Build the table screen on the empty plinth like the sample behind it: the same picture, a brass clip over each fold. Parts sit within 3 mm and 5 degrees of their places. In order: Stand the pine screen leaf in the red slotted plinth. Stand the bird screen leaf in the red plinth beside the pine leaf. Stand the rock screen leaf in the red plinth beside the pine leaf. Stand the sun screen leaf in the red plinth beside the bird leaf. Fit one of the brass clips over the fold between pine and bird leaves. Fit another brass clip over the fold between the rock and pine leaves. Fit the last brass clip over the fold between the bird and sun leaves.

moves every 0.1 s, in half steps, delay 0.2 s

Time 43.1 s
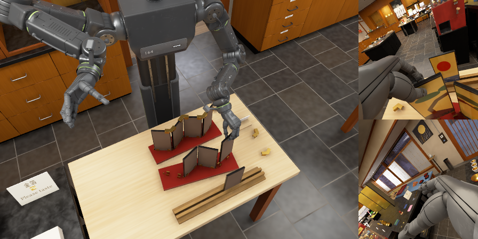C553 R440634360554512417416506446081t513490603i518589604m503590605r489590602l476588586e374611443 L546752414491594467425516565004t512470605i520454605m506453605r491464547l482465542e560727514

hold
L497504498501498503500
L495508493503496504500
L492510489503494504500
L492510491503494502500
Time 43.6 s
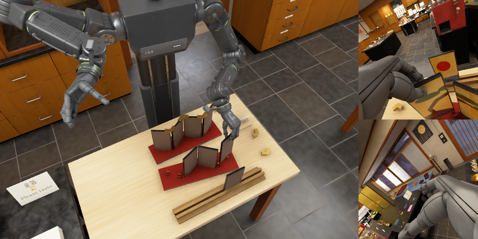C553 R440634360554512417416506446081t513490603i518589604m503590605r489590602l476588586e374611443 L546753414491594467425516564004t512470605i520454605m506453605r491464547l482465542e560727514

L494506494
hold
hold
hold
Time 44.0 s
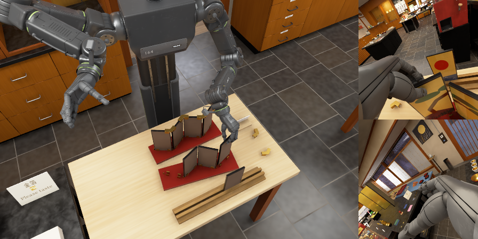C553 R440634360554512417416506446081t513490603i518589604m503590605r489590602l476588586e374611443 L544755412490594468423513562004t512470605i520454605m506453605r491464547l482465542e557728511

hold
hold
L502500501
hold
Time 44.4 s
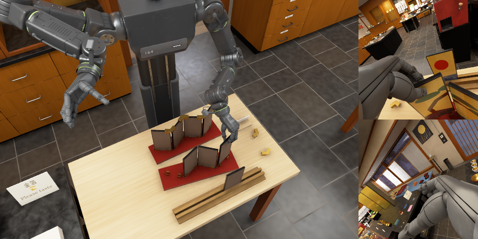C553 R440634360554512417416506446081t513490603i518589604m503590605r489590602l476588586e374611444 L544755412491594468423513562004t512470605i520454605m506453605r491464547l482465542e557728511

hold
hold
L503500504
L502502505
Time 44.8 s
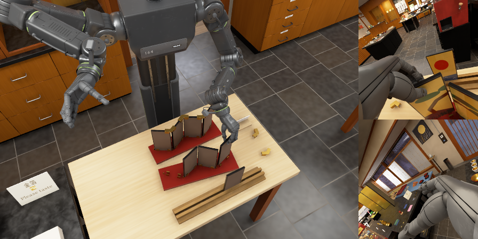C553 R440634360554512417416506446081t513490603i518589604m503590605r489590602l476588586e374611444 L544755412491594468423513562004t512470605i520454605m506453605r491464547l482465542e557728511

L500504504
L500504504
hold
L501502503
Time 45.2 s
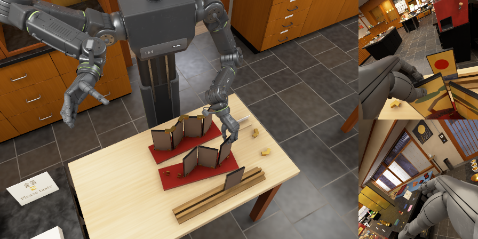C553 R440634360554512417416506446081t513490603i518589604m503590605r489590602l476588586e374611444 L545755412491594468423513562004t512470605i520454605m506453605r491464547l482465542e557728512

L501504503
L501506503
L499508502
L499510502
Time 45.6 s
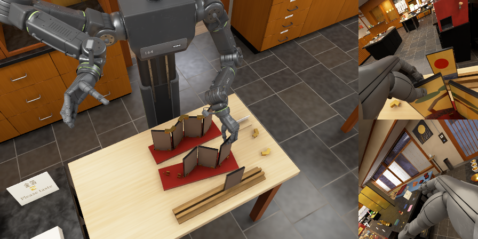C553 R440634360554512417416506446081t513490603i518589604m503590605r489590602l476588586e374611444 L545756412491594468423513562004t512470605i520454605m506453605r491464547l482465542e557728512

L501514503
L501514503502500501500
L501510503
hold
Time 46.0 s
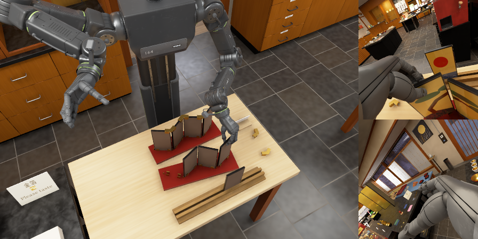C553 R440634360554512417416506446081t513490603i518589604m503590605r489590602l476588586e374611444 L545759412491594468423513562004t512470605i520454605m506453605r491464547l482465542e557728512

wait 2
L501504503
L501510503
L499512502
L500512500t501492498i499503499m499503499
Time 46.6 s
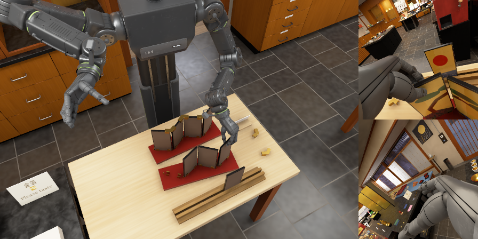C553 R440634360554512417416506446081t513490603i518589604m503590605r489590602l476588586e374611444 L545760412490595469423512562004t512470605i520454605m506453605r491464547l482465542e556729512

Lt500497500i500501500m500501500
L501504503t500501500i500499500m500499500
Lt500501500i500499500m500499500
Lt500502500i500498500m500498500
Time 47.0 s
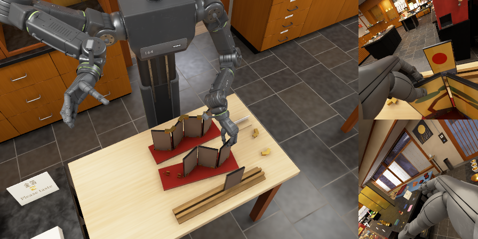C553 R440634360554512417416506446081t513490603i518589604m503590605r489590602l476588586e374611444 L544762412490595469423512562005t512470605i520453606m505452605r491464547l482465542e556729512

Lt500502500i500497500m500497500
Lt500505500i500494500m500494500r500501501l500500501
Lt500504500m500495500r500501504l501502502
Lr500501503l500501503
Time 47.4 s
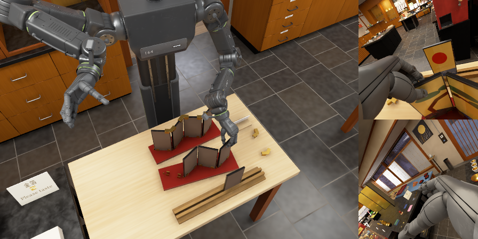C553 R440634360554512417416506446081t513490603i518589604m503590605r489590602l476588586e374611443 L544762412490595469423512562009t512472605i520451606m506450606r491464547l482465542e556729513

Lr500501506l501502505
hold
hold
Lr500500502l500500502
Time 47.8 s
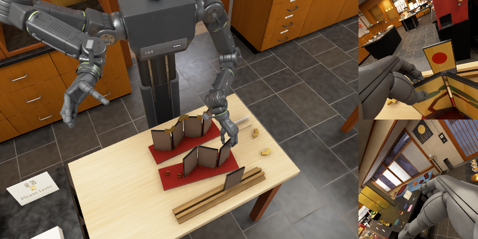C553 R440634360554512417416506446081t513490603i518589604m503590605r489590602l476588586e374611443 L545762412490595469423512562018t512476605i520446606m506446606r491466551l482466546e556729513

hold
Lt500499500
Ll500500501
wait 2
L501484503
L502466501t500501500i500499500e509496492
L501446498t500504500i500496500m500497500e514494487
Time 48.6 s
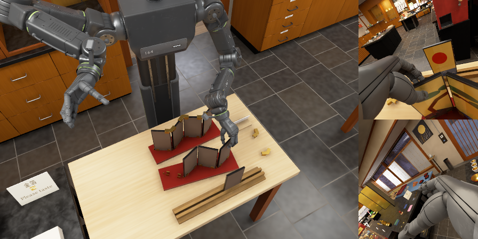C553 R440634360554512417416506446081t513490603i518589604m503590605r489590602l476588586e374611443 L545762412490595469423512562017t512475605i520446606m506445606r491466555l482467550e556729513

L501438494500502500500e516494479
L505440475498508499500
L511448449495516497500
L517466418491526495500
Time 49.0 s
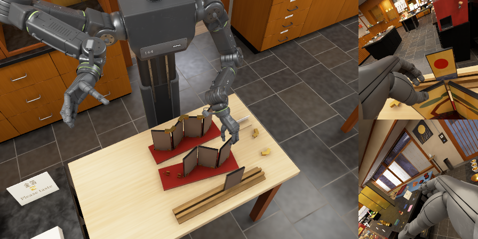C553 R440634360554512417416505446081t513490603i518589604m503590605r489590602l476588586e374611443 L545755412490595469423512563022t512478605i520443606m506444606r491466555l482467550e558728511

L521482394490534494500
L523498382488538493500
L522512384488536493500
L518530407490530494500
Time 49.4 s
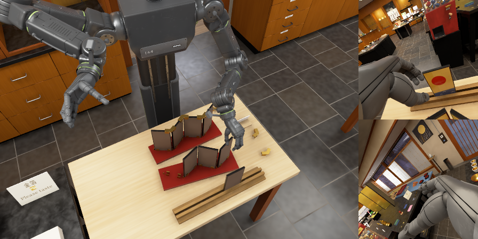C553 R440634360554512417416506446081t513490603i518589604m503590605r489590602l476588586e374611443 L547748399488594467433517572024t512479605i520442606m506443606r491466555l482467550e562726501

L513546436490522497500e506486457
L507554467
L504556489
L500550500
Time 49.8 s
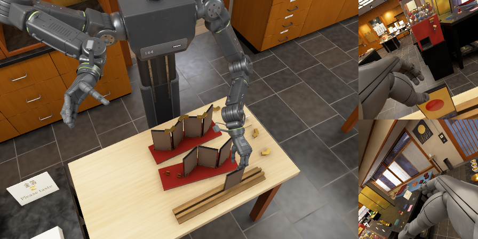C553 R440634359554512417416506446081t513490603i518589604m503590605r489590602l476588586e374611444 L550752381485592465448523582024t512479605i520442606m506443606r491466555l482467550e564722489

L499542502
L499526502500500500500
L501512503
hold
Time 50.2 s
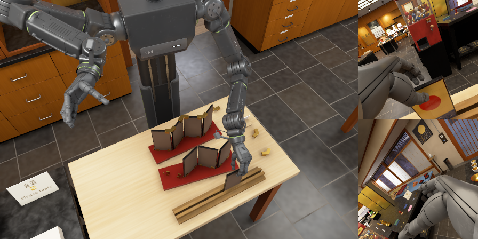C553 R440634360554512417416506446081t513490603i518589604m503590605r489590602l476588586e374611444 L551761379484592463450524583024t512479605i520442606m506443606r491466555l482467550e562723489

hold
hold
L499498502t500497500i500503500m500503500
L499498502501500498500t500494500i500504500m500504500
Lt500492500i500506500m500506500
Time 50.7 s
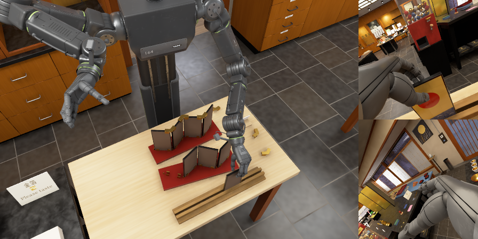C553 R440634360554512417416506446081t513490603i518589604m503590605r489590602l476588586e374611444 L551763379484592463450524583024t512479605i520442606m506443606r491466555l482467550e562724489

L499500502t500492499i499507499m500506499
Lt500493499i499507499m500506499
Lt500494500i500506500m500506500
Lt500497500i500504500
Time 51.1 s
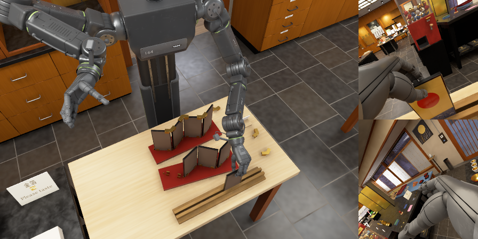C553 R440634360554512417416506446081t513490603i518589604m503590605r489590602l476588586e374611444 L550763379485592464450524583009t512471605i520449605m506449605r491466555l482467550e562724488

Lt501497499i500500499m499501500
Lt501492497i499502499m499502498r500500499l501500499
L502498501t501490496i499503498m499503497r500500497l501500498
L502484501t501491497
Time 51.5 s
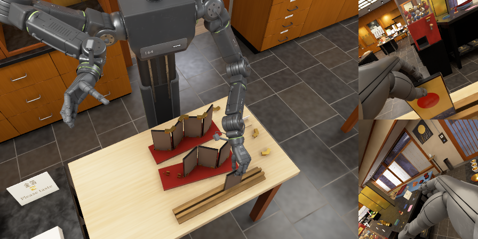C553 R440634360554512417416506446081t513490603i518589604m503590605r489590602l476588586e374611444 L550763379485592464450524583006t512470605i520451605m505451606r491466555l482467550e562724488

L501470503t501491497i499506498m500506497l501500498
L501454503m500506498r500500498l501500498
L498446503498502499500r500500498
L488442500498504499500
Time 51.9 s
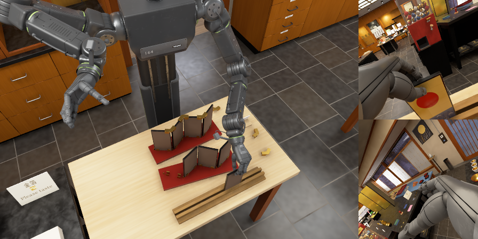C553 R440634360554512417416506446081t513490603i518589604m503590605r489590602l476588586e374611444 L550760379485592464450524583004t512468604i520451605m505451605r491466553l482467548e562723488

L474446497500506500500m500505498r500500498l500500498
L447462493503512499500e499492474
L419482489505518498500e486496464
L396496485505524498500i499504499r500499498l500499499
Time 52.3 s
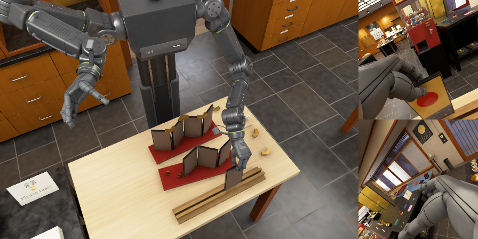C553 R440634360554512417416506446081t513490603i518589604m503590605r489590602l476588586e374611444 L548751378484592464452525584004t512469604i520452605m505452605r492466550l483467546e564722487

L381502483505528498500
L373502481505530498500
L372502483505530498500
L373502486506532501500r500499499l500499499
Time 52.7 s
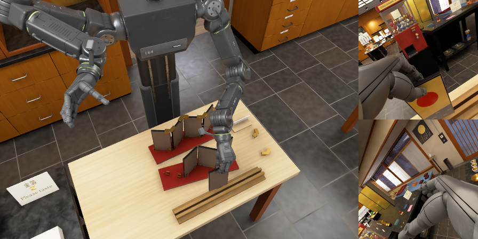C553 R440634360554512417416506446081t513490603i518589604m503590605r489590602l476588586e374611444 L529750375481593470465522591004t512469604i520452605m506452605r492466549l482466544e560722481

L371502492506532501500e454492451
L373504509506536501500e463492461
L379504528503538502500e471496474
L394504557505540503500
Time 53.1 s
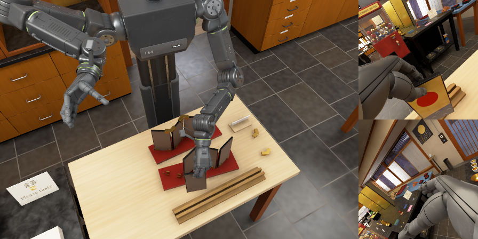C553 R440634360554512417416506446081t513490603i518589604m503590605r489590602l476588586e374611444 L506751373476595478483518597004t512469604i519452605m506452605r492465548l482465543e551722472

L412502579504540505500
L436502593504536505500
L458502591503530506500
L477502577503522504500
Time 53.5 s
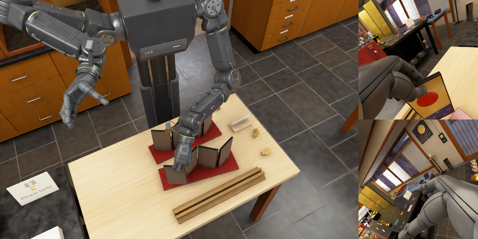C553 R440634360554512417416506446081t513490603i518589604m503590605r489590602l476588586e374611444 L487752382471595487507516599004t512469604i519452605m506452605r492465548l482465543e548722470

L490500554503514504500
L496500532
hold
hold
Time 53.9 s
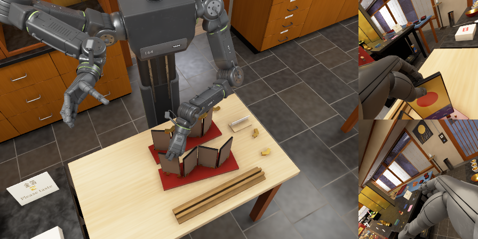C553 R440634360554512417416506446081t513490603i518589604m503590605r489590602l476588586e374611444 L482752394468594492519515597004t512469604i519452605m506452605r492465548l482465543e551724476

hold
hold
L511504501499502502500
L516512500501502503500
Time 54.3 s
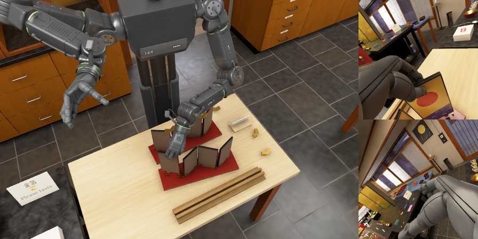C553 R440634360554512417416506446081t513490603i518589604m503590605r489590602l476588586e374611444 L482752395467594493519514597004t512469604i519452605m506452605r492465548l482465543e552724477

L522516498500502504500
L519516499500502504500
L513514501
L506512501
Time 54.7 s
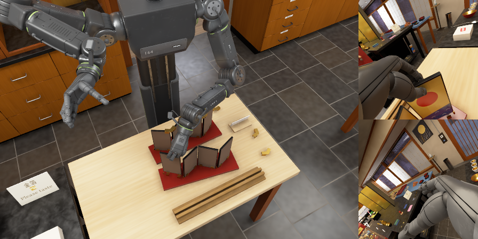C553 R440634360554512417416506446081t513490603i518589604m503590605r489590602l476588586e374611444 L484755395465594493520515597004t512469604i519452605m506452605r492465548l482465543e553724477

L502512501
L501512503
L501514503
L503514504
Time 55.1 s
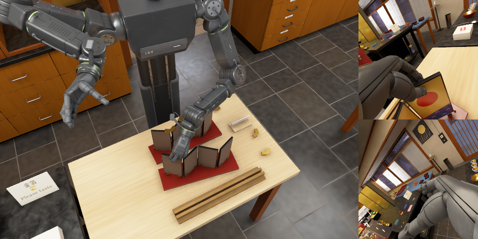C553 R440634360554512417416506446081t513490603i518589604m503590605r489590602l476588586e374611444 L485757394465593493520515597004t512469604i519452605m506452605r492465548l482465543e554724478

hold
hold
L501500503
hold
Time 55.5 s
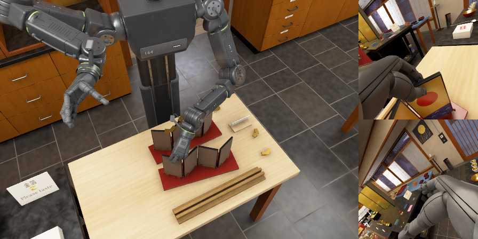C553 R440634360554512417416506446081t513490603i518589604m503590605r489590602l476588586e374611444 L486759395465593493520515597004t512469604i519452605m506452605r492465548l482465543e554724479

hold
hold
hold
hold
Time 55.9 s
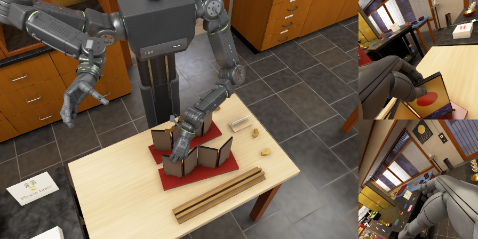C553 R440634360554512417416506446081t513490603i518589604m503590605r489590602l476588586e374611444 L485760395465593493520515597004t512469604i519452605m506452605r492465548l482465543e554724479

L502504501t500491497r500499499
L502508501
L501512503
L503512504t500493498i500503499m499503499
L503508504t500498500i500501500m500501500
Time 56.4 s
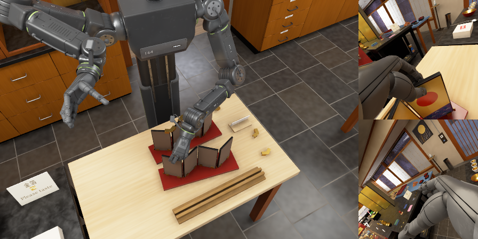C553 R440634360554512417416506446081t513490603i518589604m503590605r489590602l476588586e374611444 L486760394465593493520515597004t512469604i519452605m506452605r492464547l482465543e553724479

Lt500501500i500499500m500499500
Lt500501500i500498500
Lt500502500i500498500m500498500
Lt500502500i500497500m500497500
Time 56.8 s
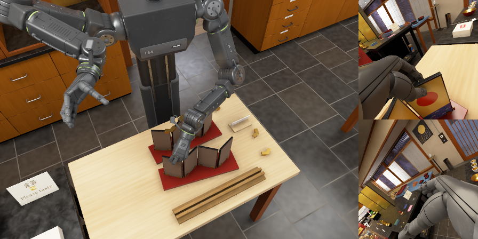C553 R440634360554512417416506446081t513490603i518589604m503590605r489590602l476588586e374611444 L486762395465593493520515597007t512470605i520451605m506451605r492464547l482465543e553724479

Lt500505500i500495500m500495500r500501501l500500501
Li500497500m500496500r500502503l500501503
Li500498500r500502506
Ll501501505
hold
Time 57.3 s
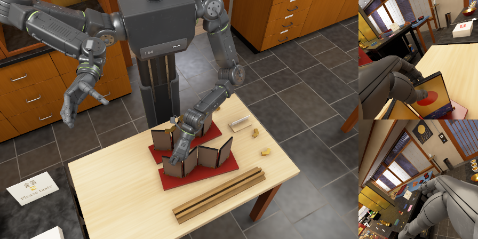C553 R440634360554512417416506446081t513490603i518589604m503590605r489590602l476588586e374611444 L486762395465593493520515597013t512473605i520447605m506447605r492464547l482465543e553724479

Lr500500502l500501503
Lr500500502
Ll500500501
Lr500500502
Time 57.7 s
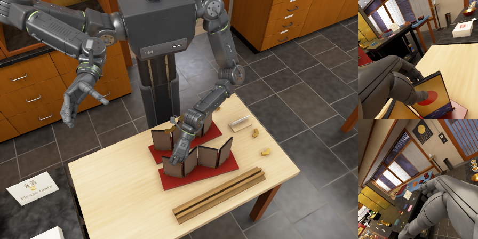C553 R440634360554512417416506446081t513490603i518589604m503590605r489590602l476588586e374611444 L486762395465593493520515597017t512475605i520446605m506446605r492466553l482467549e553724479

hold
hold
hold
hold
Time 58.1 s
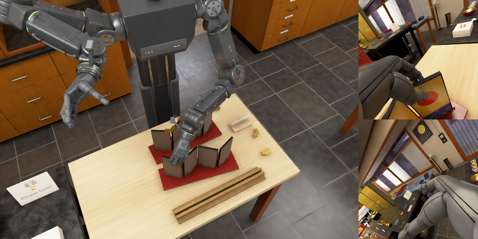C553 R440634360554512417416506446081t513490603i518589604m503590605r489590602l476588586e374611444 L486762395465593493520515597017t512475605i520446605m506446605r492466555l482467550e553724479

hold
hold
L501484503
L501468503
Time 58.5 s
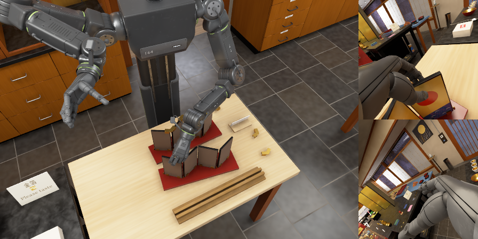C553 R440634360554512417416506446081t513490603i518589604m503590605r489590602l476588586e374611444 L486762395465593493520515597017t512475605i520446605m506446605r492466556l482467550e553724479

L503450504e515486486
L505438507500504500500t501502500i500498500m500498500e522482485
L518434521495512497500t501507500i500493500m500494500
L533436539491524492500
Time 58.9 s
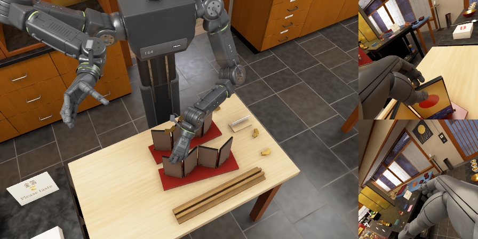C553 R440634360554512417416506446081t513490603i518589604m503590605r489590602l476588586e374611444 L486758395465593493520515597017t512475605i520446605m506446605r492466556l482467550e554724478

L555450561485540489500
L574466576483554486500
L592488582479564484500
L602508576480568482500
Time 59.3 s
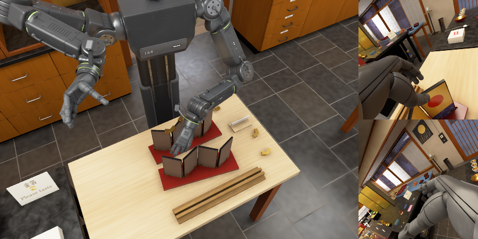C553 R440634360554512417416506446081t513490603i518589604m503590605r489590602l476588586e374611444 L490747400468594493533519593029t513482605i520440605m506440606r492466556l482467550e564719479

L608530565482566483500
L611544556483564481500
L612552550485562482500
L611554547485562482500
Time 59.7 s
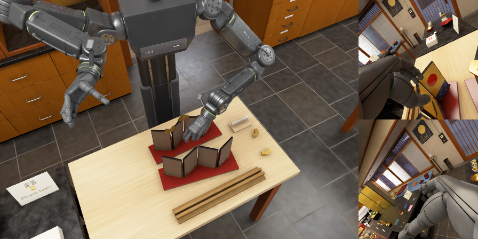C553 R440634360554512417416505446081t513490603i518589604m503590605r489590602l476588586e374611444 L507747413475597492568523570030t513482605i520439605m506440606r492466556l482467550e585704486

L611556547487564483500
L610556549489564482500
L610556549489564482500
L610556549490564481500
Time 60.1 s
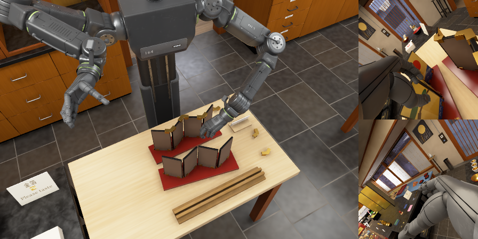C553 R440634360554512417416506446081t513490603i518589604m503590605r489590602l476588586e374611444 L527757422483598491591519537030t513482605i520439605m506440606r492466556l482467550e593695492

L609558548492564482500
L609558548495564481500
L609558548496566479500
L610558549497566477500
